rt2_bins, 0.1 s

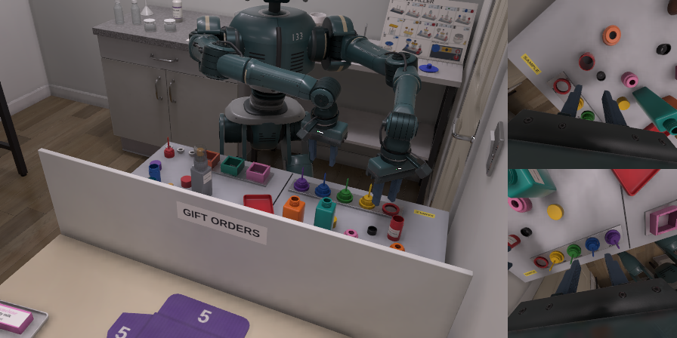R 492 77 145, -14 11 -98, -60 -80 0, 45. L 627 208 103, -1 0 -100, 28 -96 0, 38. Base. Camera 1495 -242 795, -82 11 -56, 11 99 3

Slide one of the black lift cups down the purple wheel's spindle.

0 126 113 132 126 125 142 169 131 124 118 128 127 132 167 128 128 128
